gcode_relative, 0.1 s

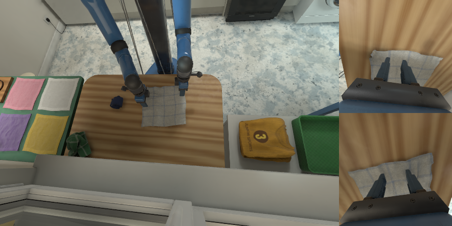R 463 -1 189, 0 0 -100, -100 -4 0, 55. L 401 220 197, 15 -10 -98, 99 10 14, 32. Base. Camera 812 276 1028, -31 -14 -94, -8 99 -12

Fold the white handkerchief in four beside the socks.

T1 G91 G1 X4.0 Y1.8 Z3.4 A0.0 B0.0 C0.6 S47.0
T2 G91 G1 X10.7 Y-2.9 Z1.5 A1.2 B1.7 C-0.2 S35.8
